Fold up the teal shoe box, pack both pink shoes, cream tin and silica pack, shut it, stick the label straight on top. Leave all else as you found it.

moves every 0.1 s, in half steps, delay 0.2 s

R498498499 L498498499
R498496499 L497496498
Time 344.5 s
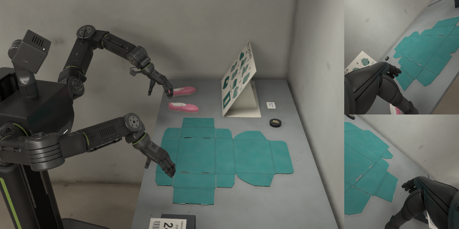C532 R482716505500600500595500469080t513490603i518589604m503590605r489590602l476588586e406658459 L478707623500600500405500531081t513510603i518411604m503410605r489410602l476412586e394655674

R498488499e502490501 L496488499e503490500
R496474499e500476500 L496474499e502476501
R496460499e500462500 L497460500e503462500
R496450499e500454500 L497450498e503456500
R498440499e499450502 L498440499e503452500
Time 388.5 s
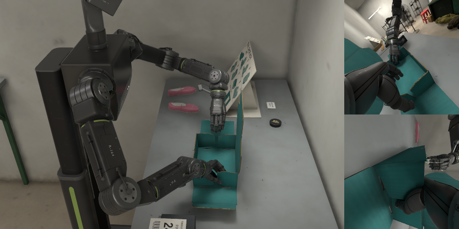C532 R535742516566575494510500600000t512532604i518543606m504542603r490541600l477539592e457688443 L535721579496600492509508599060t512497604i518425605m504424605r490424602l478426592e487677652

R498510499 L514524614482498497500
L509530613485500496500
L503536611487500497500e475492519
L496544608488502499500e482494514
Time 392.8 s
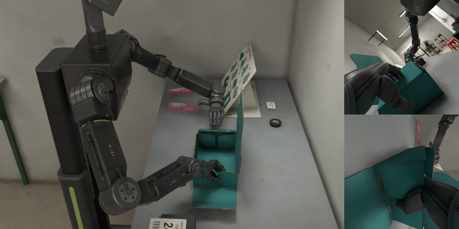C532 R535742517566575494510500600000t513532604i518543606m504542603r490541602l477539592e457688444 L534727580492573432508568573061t512497604i518424605m503423606r490424602l477425592e478686651

L493504447550500493500
L497504465536500495500m500502500
hold
hold
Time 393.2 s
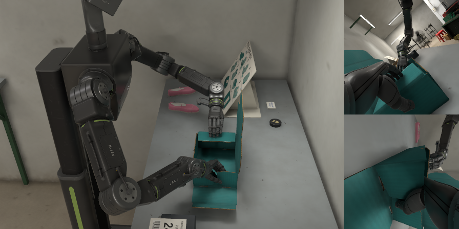C532 R535742517566575494510500600000t513532604i518543606m504542603r489540602l477539592e457688444 L532727570494589454510546588061t512497604i518424605m503423605r489424602l477425592e482681652

hold
hold
R497506498t508533481i497477488m500494497r501497499l499500500 L501508496510500497500t500494500i500505500m500505500r500505500l499504500
R497502498 L502514494520500497500l499504500
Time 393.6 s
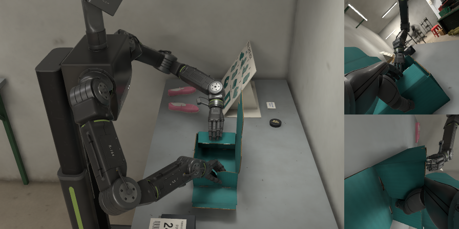C532 R535742517566575494510500600000t513532604i518543606m504542603r489540602l477539592e457688444 L532727568495592461511539591061t512497604i518424605m503424605r489424602l477425592e484680651

R497498498t508533480 L502518494525500497500t500494500i500505500l500503500
R496496499r501496498l500499500 L501520496528500496500t500500501i500505500m500505500r500505500l500500499
R497496500 L498522499526500495500t500493500i500503500m500501500r500505500l500500498
L497524500525500497500t501491500i500503500
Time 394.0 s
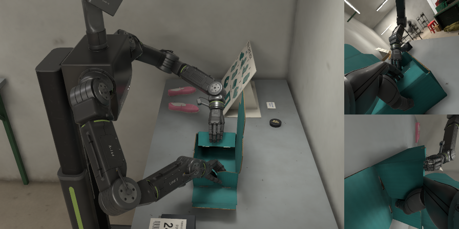C532 R535741516567574493510500600000t513533604i518543606m505542603r490540602l476540592e457688443 L533730568497596471511529595053t512494604i518429605m504427605r490428602l478431593e486679651

R496498502 L498522503521500499500t501490499l499500498
Rm499493496l501499499 L498522503518500499500t501491500i500504500m500502500r500503500l499501499
L498522503514500498500i500504500m500504500r500503500l499502500
L498522503512500497500t500494500i500505500r500503500l500503500
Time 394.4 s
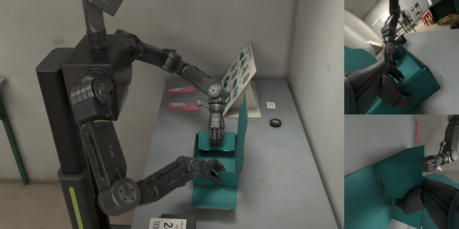C532 R535741516567574493509500600000t513533604i518543606m505542603r490540602l476540592e457688443 L533734569498599486512514598046t513488604i518431605m504428605r490433602l477432592e489677649

L499520504510500497500t500492499i500505500m500504500r500503500l500503500
Rm501495497 L499518504508500499500t500490498i500506499m500504499r500504500l500504500
L498516506t500489498i500506499m500505499
L498514506t500489498i500506499m500505499r500504500l500503500
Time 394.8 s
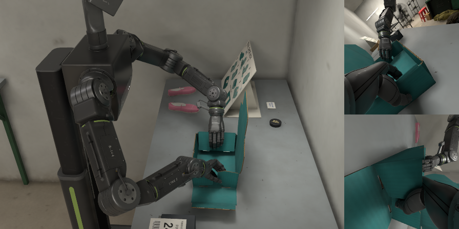C532 R535741516567574494509500600000t513533604i518543606m503542603r490540602l476540592e457688443 L533737570499600493512507599037t513484604i518436605m504433605r490437602l477435591e490677648

L498514509499500502500t500489498i499507499l500502500
L498512509497500500500t501488498i499508499m500503500r500503499l500502500
L498510509494500501500t501488498i499509499m500504500r500504499l500502500
L500510510494500501500t501488498i500509499l500502500
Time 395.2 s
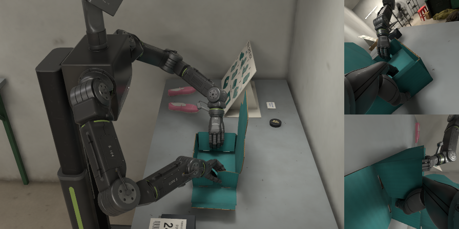C532 R535741516567574494509500600000t513533604i518543606m504542603r490540602l476540592e457688443 L533739571499600494512506599028t513479603i518439604m504438604r490439602l477438592e490678648

L500510510t501487497i500511498m500505499l500503500
L500510510t501487497i500512498m500505499r500504499l500503500
L498508509t501487496i500513497m500506499l500503500
L498508509t501487496i500513497m500506499r500505499
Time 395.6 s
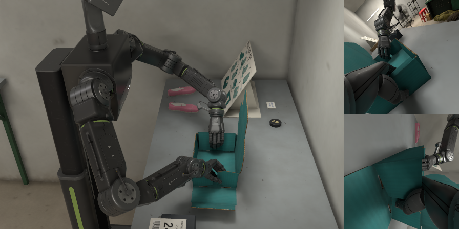C532 R535741516567574494509500600000t513533604i518543606m504542603r490540602l476540592e457688443 L534740572499600492512509599021t513474603i518441605m504440604r489441602l476441592e489678648

Rm500494497l500499500 L498506509t502486496i499514496m500507498l500502500
L498506509
Lt502486495i499515495m500507497r501505499l500502500
Lt502485495i500516495m500508498l501503500
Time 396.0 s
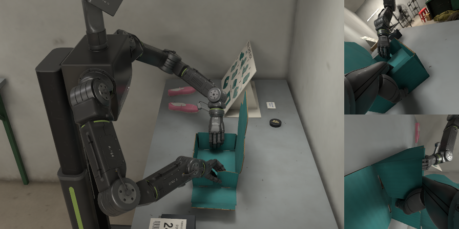C532 R535741516567574494509500600000t513533604i518543606m503542603r490540602l476540592e457688443 L534741573499600492512509599013t513469602i518444605m504443604r489443602l476444592e488678649

hold
Lt502485494i499516495m500507498r500505499
Lt502483493i499516494m500508497r500505499l500502500
Lt502482493i499517494m500508497
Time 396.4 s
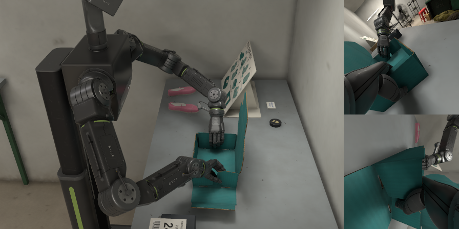C532 R535741516567574494509500600000t513533604i518543606m502541603r490540602l476540592e457688443 L534741574499600492512508599007t513466601i518447604m504446604r490446601l477446592e488678649

Rt507533481m502494496l499500500 L497506498496500499500t503482492i499517493m500508497r500505499l500502500
L498512496493500500500t502484493i499515494m500506497l500502499
L498520496492498501500t502486494i499513494l500503499
Rl501498499 L498526496t502488495i500512495m501505498
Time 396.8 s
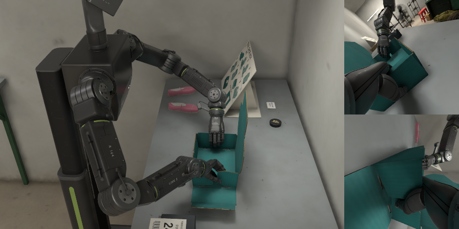C532 R535741516567574494509500600000t513532604i518543606m504542603r490540602l476540592e457688443 L534741574499600491512509599004t513465602i517450604m503449604r490448601l477447592e488678649

L498528496497500500500t503485493i500509496m501502499r500501500l501500500
L497530498t503484493i500508497l501500500
L498532499t503484494i500507498m500501500
L497534498r500501500
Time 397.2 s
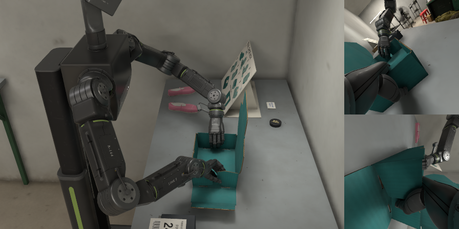C532 R535741516567574494509500600000t513532604i518542606m505542603r490540602l477539591e457688443 L534742574500599488512512599004t513467602i517451603m504450603r489450601l477448591e487680648

L497536498t502485495e502508491
L497536498e502510491
L497536500m500501500
Li500506498r500501500
